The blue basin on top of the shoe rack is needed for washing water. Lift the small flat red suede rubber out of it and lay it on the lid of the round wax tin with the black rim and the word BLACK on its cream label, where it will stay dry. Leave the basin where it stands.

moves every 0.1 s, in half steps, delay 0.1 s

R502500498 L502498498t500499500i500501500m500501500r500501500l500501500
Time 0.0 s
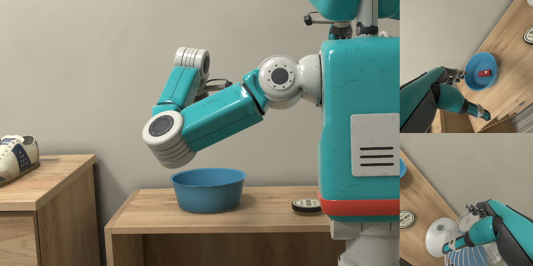C510 R571524614500600500512500599064t510492581i514569582m503570583r492570580l481569568e619503584 L499555604500600500488500401063t510508581i514431582m503430583r492430580l481431568e483550546

L502502502500504500500t500495501i500505501m500505500r500505500l500503502
L502510510500508500500t500495501i500505501r500505500
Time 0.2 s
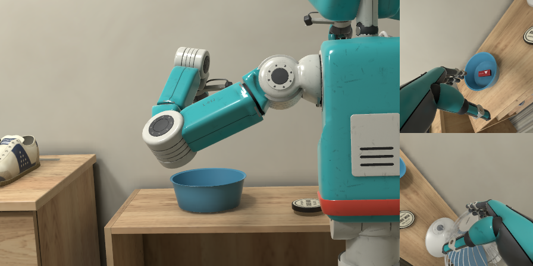C510 R571524614500600500512500599064t510492581i514569582m503570583r492570580l481569568e619503584 L499555605500600500487500401063t510506582i514433583m503432583r492432580l481433568e483550546

L502522524500516500500t500497501i500502501m500501500r500504500l500503502
L503536540500526500500t500484501i500508501m500503500r500502500
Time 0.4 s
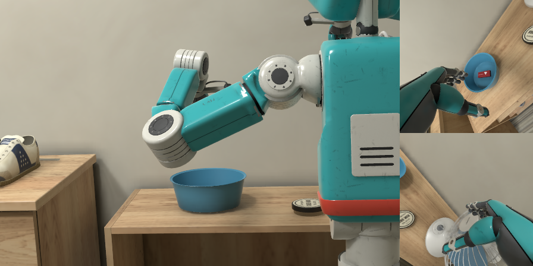C510 R571524614500600500512500599064t510492581i514569582m503570583r492570580l481569568e619503584 L499557607501600499482500402058t510503582i514435583m503434583r492435580l481434569e483550547

L506548556500530500500t500497500i500501500m500501500
L506560568502532500500t501479499i500510501m500507500
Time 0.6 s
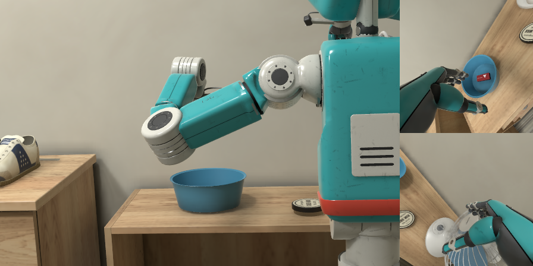C510 R571524614500600500512500599064t510492581i514569582m503570583r492570580l481569568e619503584 L499562613501600499471499404047t510495583i514440584m503436583r492436580l481436570e482547549

L503566573502530502500t500504499i500497499m500501500e499474553
L499568571502528502500t500508499e518508566
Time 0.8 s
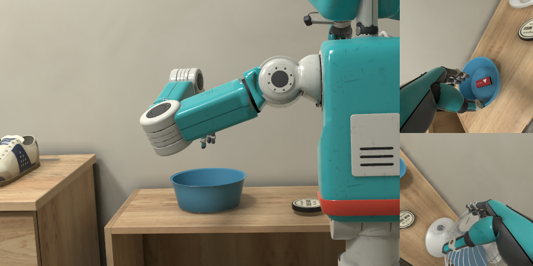C510 R571524615500600500512500599064t510492581i514569582m503570583r492570580l481569568e619503584 L500568619501600499463500407040t510490583i514442584m503438583r492436580l481436570e482546552

L500572569502528502500e538538575
L506578566500530500500
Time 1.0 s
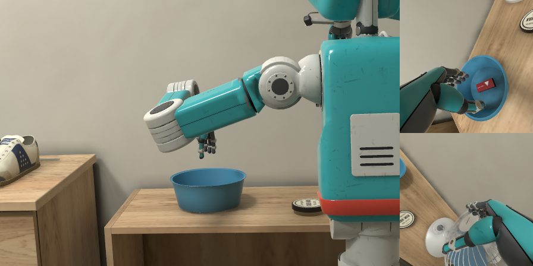C510 R571524615500600500512500599064t510492581i514569582m503570583r492570580l481569568e619503584 L499575627500600500454500411050t510497583i514438583m503437583r492436580l481436570e483546558

L508578555500532500500m500499500
R503498495 L507576541502534500500
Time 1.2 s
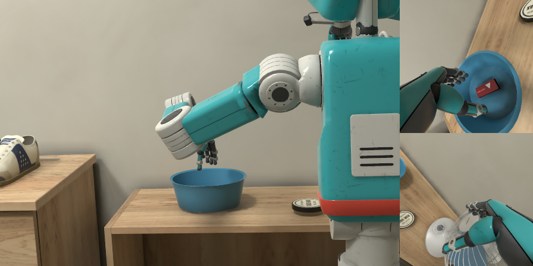C510 R571524615500600500512500599064t510492581i514569582m503570583r492570580l481569568e619503584 L499586635501600499443500418054t510501582i514437583m503437583r492436580l481436570e491552569

L507568525502532502500t500501500
L504556513500528502500
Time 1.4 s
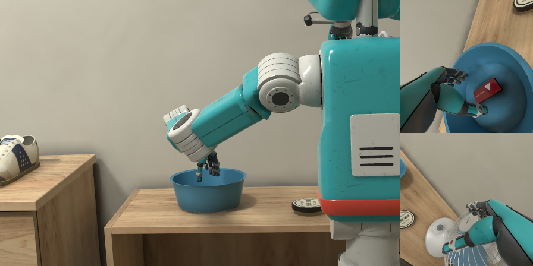C510 R571524614500600500512500599064t510492581i514569582m503570583r492570580l481569568e619503584 L500592638501600500435500424055t510501582i514437583m503436583r492436580l481436570e494553573

L505540503500522502500
L504526497500512500500
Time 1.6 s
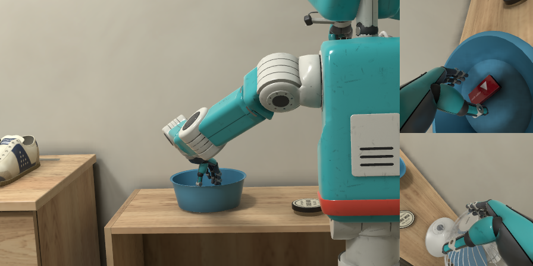C510 R571524614500600500512500599064t510492581i514569582m503570583r492570580l481569568e619503584 L500598640500600500427500431056t510502582i514437583m503436583r492436580l481436570e501553580

L503512495500506500500
L503502495
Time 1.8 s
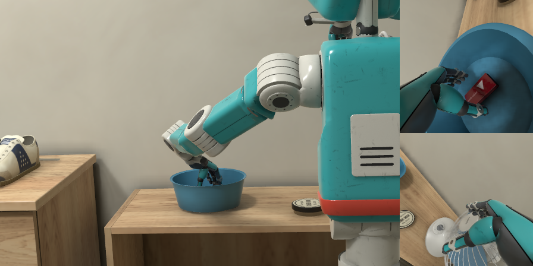C510 R571524614500600500512500599064t510492581i514569582m503570583r492570580l481569568e619503584 L500600640500600500426500433056t510502582i514437583m503436583r492436580l481436570e502553582

hold
hold
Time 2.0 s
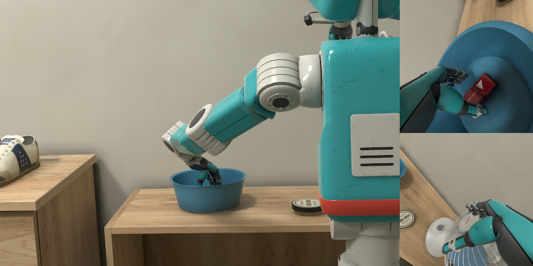C510 R571524614500600500512500599064t510492581i514569582m503570583r492570580l481569568e619503584 L500600640500600500425500433056t510502582i514437583m503436583r492436580l481436570e502553582

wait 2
L503500493t500495500i500504500m500505500r500505500l500504502
L503504493
L505508495i500504500m500505500r500505500l500504502
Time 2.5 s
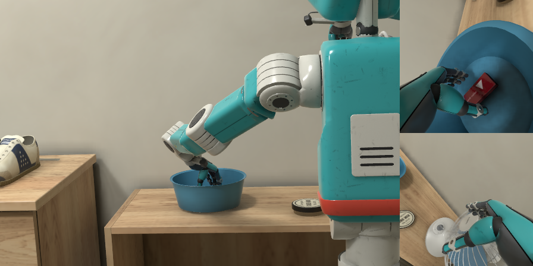C510 R571524614500600500512500599064t510492581i514569582m503570583r492570580l481569568e619503584 L500601640500600500425500433051t510500582i514439583m503439583r492438580l481438571e503553582

L505508495502498500500i500501500m500501500r500503500l500503501
L503508493t500487500i500507500m500504500
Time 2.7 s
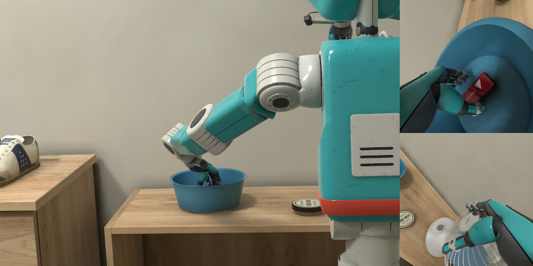C510 R571524614500600500512500599064t510492581i514569582m503570583r492570580l481569568e619503584 L500602640500600500426500433046t510497582i514441583m503441583r492441580l481440572e503553583

L503508493t500498500i500502500m500502500
L503508495t501482497i500509499m500506499
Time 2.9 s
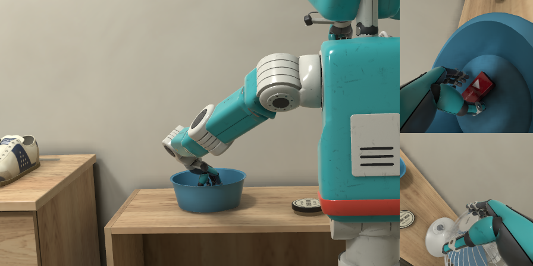C510 R571524614500600500512500599064t510492581i514569582m503570583r492570580l481569568e619503584 L500603640500600500426500433043t510495582i514442583m503442583r492442580l481442572e503553583

L503508495t500504500i500498500m500499500
L505506493
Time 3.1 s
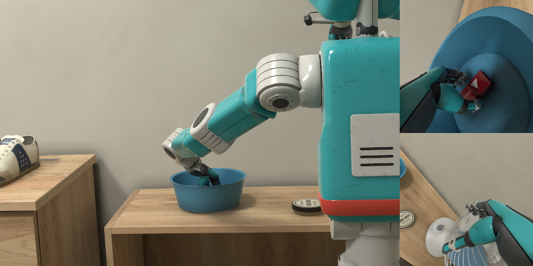C510 R571524614500600500512500599064t510492581i514569582m503570583r492570580l481569568e619503584 L500604640500600500426501433034t510489582i514446583m503444583r492442580l481442572e505552584

L506506491t499511500e518480521
L506504489t500505500m500499500e518476523
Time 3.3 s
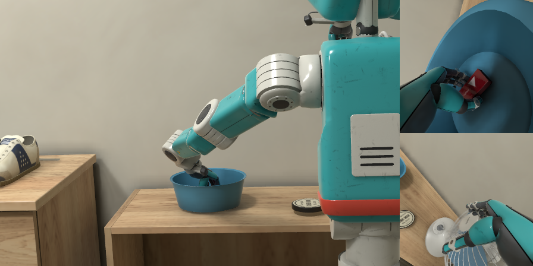C510 R571524614500600500512500599064t510492581i514569582m503570583r492570580l481569568e619503584 L500606640500600500426500433039t510492583i514444583m503443583r492442580l481442572e507549587

hold
L503496493e497508494
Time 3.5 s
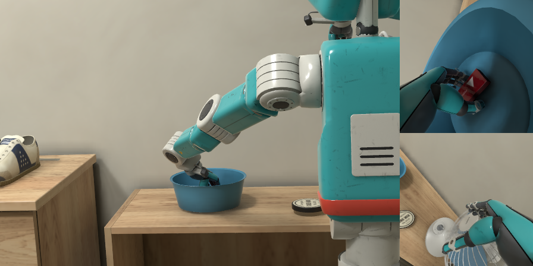C510 R571524614500600500512500599064t510492581i514569582m503570583r492570580l481569568e619503584 L500606640500600501426501433042t509495582i514443583m503443582r492442580l481442572e508547589

Lt501501500
L503498493
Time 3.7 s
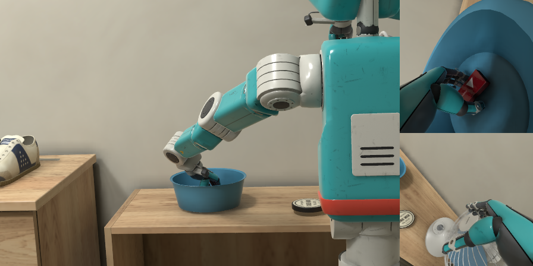C510 R571524614500600500512500599064t510492581i514569582m503570583r492570580l481569568e619503584 L500606640500600500426500433042t510495582i514443583m503443583r492442580l481442572e508548588

hold
Li500501500
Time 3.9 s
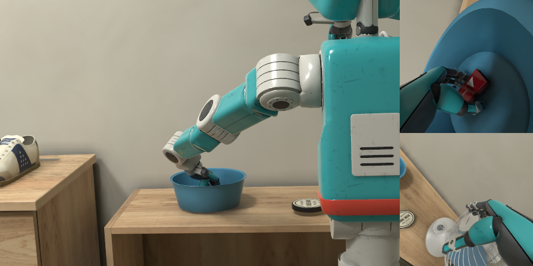C510 R571524614500600500512500599064t510492581i514569582m503570583r492570580l481569568e619503584 L500606640500600500426501433043t510496582i514443583m503443582r492442580l481442572e508549588

hold
Lt500496500i500504500m500505501r500505500l500504500
L505500493m500505500
Lt500495500i500504500r500505500l500504500
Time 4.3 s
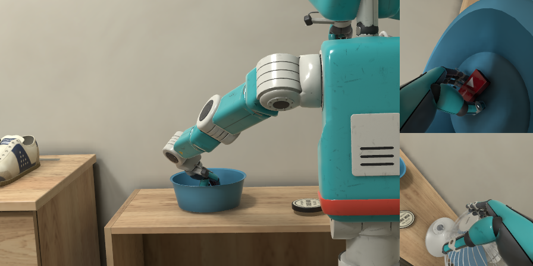C510 R571524614500600500512500599064t510492581i514569582m503570583r492570580l481569568e619503584 L500606640500600501426501433039t510494582i514445583m503444583r492446580l481445572e508549588

L503500491t500496500i500505500m500505500r500505500l500504500
Lm500505500r500505500l500504500
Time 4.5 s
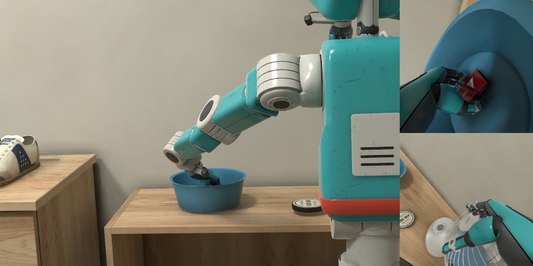C510 R571524614500600500512500599064t510492581i514569582m503570583r492570580l481569568e619503584 L500606640500600501426501433036t510493582i514446583m503448583r492448580l481447572e508549588

Lt500495500m500505500r500505500l500504500
Li500505500m500505500r500505500l500504500
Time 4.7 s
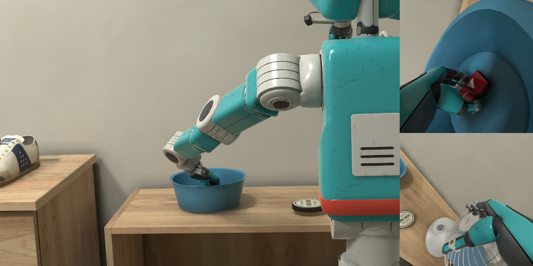C510 R571524614500600500512500599064t510492581i514569582m503570583r492570580l481569568e619503584 L500606640500600500426501433033t510492582i514447583m503451583r492451580l481450572e508549588

Lt500495500i500505500m500505500r500505500l500504500
Lt500495500i500505500m500505500r500505500l501505500
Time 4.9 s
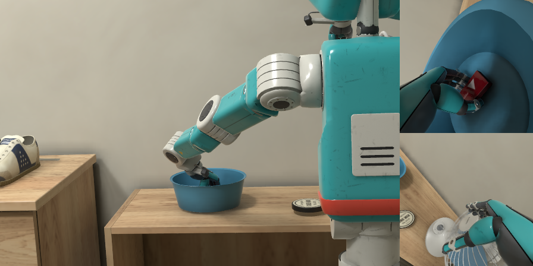C510 R571524614500600500512500599064t510492581i514569582m503570583r492570580l481569568e619503584 L500606640500600500426501433031t510491582i514448583m503453583r492454580l481452572e508549588

Lt500499500i500506500m500503500r500501500l501505500
Li500506500m500499500l500505500
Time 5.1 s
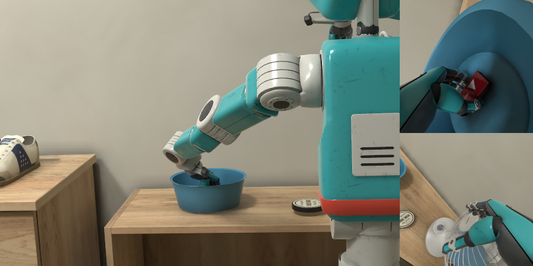C510 R571524614500600500512500599064t510492581i514569582m503570583r492570580l481569568e619503584 L500606640500600501426501433030t510491582i514449583m503454583r492455581l482455572e508549588

Lt500499500i500507500m500499500l500505500
Ll500506500
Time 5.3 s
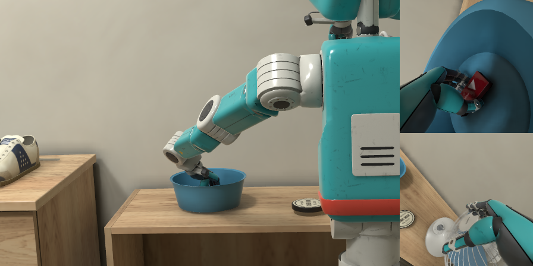C510 R571524614500600500512500599064t510492581i514569582m503570583r492570580l481569568e619503584 L500606640501600501426501433030t510492582i514450584m503453583r492455581l482459572e508549588

Li500509499l500506500
Li500510499l500501499
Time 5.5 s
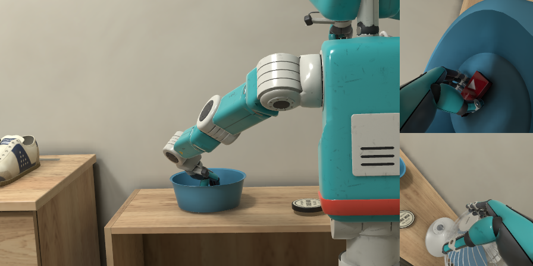C510 R571524614500600500512500599064t510492581i514569582m503570583r492570580l481569568e619503584 L500606640501600501426501433029t510492582i514453584m503453583r492455581l481461573e508549588

Li500509499
Lt500494499i500503499m500502499r500501500l501498499
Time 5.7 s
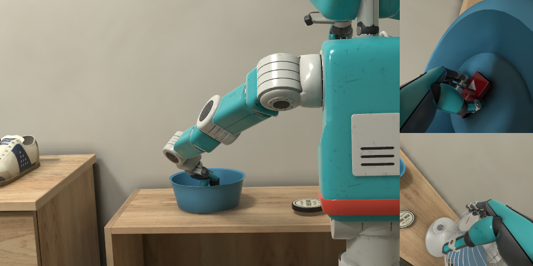C510 R571524614500600500512500599064t510492581i514569582m503570583r492570580l481569568e619503584 L500606640501600501426501433029t510493582i514455584m503453583r492455581l481462572e508549588

Lt501487498i500506498m500503499r500502499
Lt501482497i500509497m500504499r500502499
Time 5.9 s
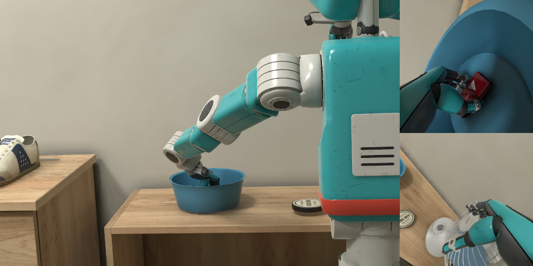C510 R571524614500600500512500599064t510492581i514569582m503570583r492570580l481569568e619503584 L500606640501600501426501433026t510491582i514454583m503454582r492455580l482460572e508549588

Lt501483497i500511497m500504499r500502499
L503498493t501483497i499512497m500505499e499508496
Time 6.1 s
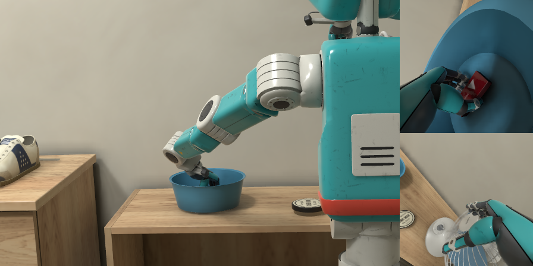C510 R571524614500600500512500599064t510492581i514569582m503570583r492570580l481569568e619503584 L500606640501600501426501433025t510489582i514454583m503455583r492456580l482460572e508549588

L501494494e489518484
L503484493500502502500i499513497e481524475
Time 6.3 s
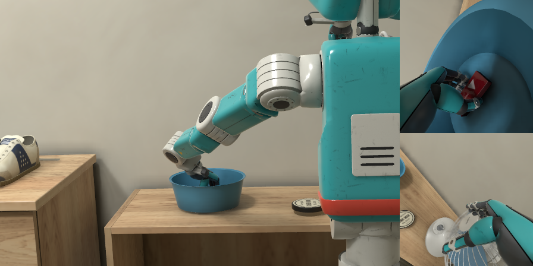C510 R571524614500600500512500599064t510492581i514569582m503570583r492570580l481569568e619503584 L500606640500600500426501433024t510490582i513455583m502455583r492456580l482460572e506551586

L507468493500508502500
L507452493500514502500
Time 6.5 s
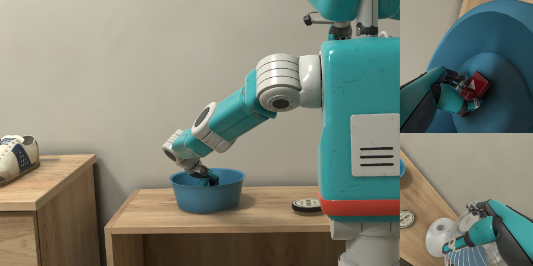C510 R571524614500600500512500599064t510492581i514569582m503570583r492570580l481569568e619503584 L500604640500600500425500434024t510490582i513455583m502455583r492456580l482460572e505552584

L505436491500524500500
L505426493500534500500
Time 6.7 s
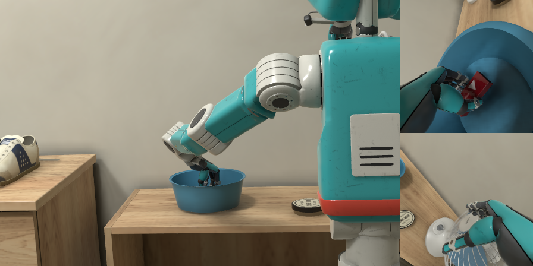C510 R571524614500600500512500599064t510492581i514569582m503570583r492570580l481569568e619503584 L500599640499600500421500438024t510490582i513456584m502456583r492456580l482460572e503552582

L509422492500538500500
L516422489500538500500
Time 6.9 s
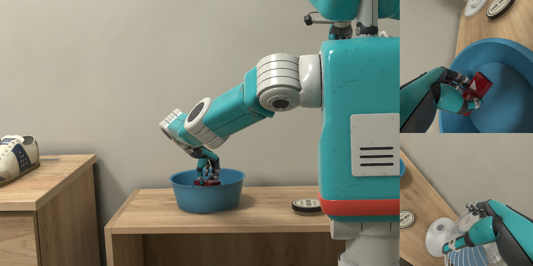C510 R571524614500600500512500599064t510492581i514569582m503570583r492570580l481569568e619503584 L500591640500600500414500450024t510490582i513456584m502456583r492456580l482460572e502549583

L531436480500538500500
L546454475500538500500
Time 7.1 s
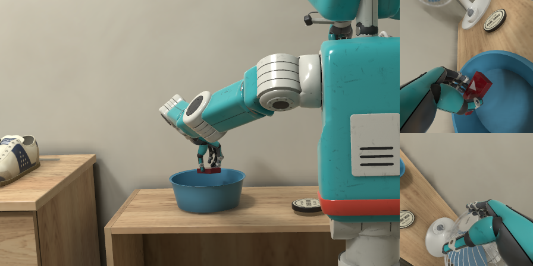C510 R571524614500600500512500599064t510492581i514569582m503570583r492570580l481569568e619503584 L503582638500600501406500465024t510490582i513456584m502455583r492457579l482460572e501546584

L561478469500538500500
L573496465498538500500t499483496i500511496
